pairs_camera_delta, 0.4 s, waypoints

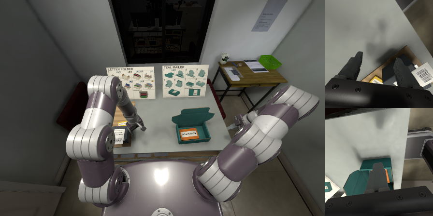R 451 135 780, -30 47 83, 6 88 -48, 0. L -174 155 823, 2 59 80, -77 52 -37, 71. Base. Camera 871, 0 -61 -80

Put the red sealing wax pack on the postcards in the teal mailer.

R: position x=+0 y=+0 z=+0 rotation rx=+0.0 ry=+0.1 rz=+0.0 | L: position x=-124 y=-9 z=+11 rotation rx=-0.2 ry=+9.8 rz=+14.6 grip=-9 | base forward=+0 left=+0 turn_left=+0.0
